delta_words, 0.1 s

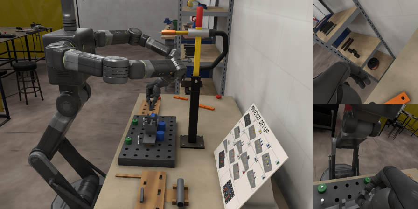R -25 491 1183, -15 97 -16, -72 0 69, 0, tips 15 38 124, 16 57 125, 7 45 63, -10 43 56, -22 42 51. L 175 568 1808, 0 100 2, -44 2 -90, 36, tips 15 -21 124, 24 -72 126, 6 -72 125, -10 -40 66, -21 -39 60. Base. Camera 670, 0 39 92, 100 0 0

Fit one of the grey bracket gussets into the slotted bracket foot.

R right 3 down 2 away 37 ccw 16 open 1t502513495i502487495m500500500r500500500l501499500 L up 1 tipaway 0 close 1t500500501i500500500m500500500r500500500l500500500
